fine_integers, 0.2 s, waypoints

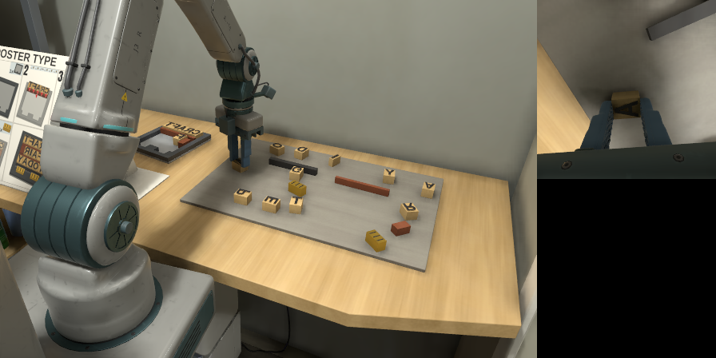R 522 -45 37, 0 0 -100, -47 -88 0, 29. Base. Camera -306 -354 503, 83 24 -51, 28 -96 2
52169,-4509,3709,30473,-7594,65,2922,0,0,0

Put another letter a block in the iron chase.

52175,-4504,4000,30473,-7592,69,2529,0,-4,1
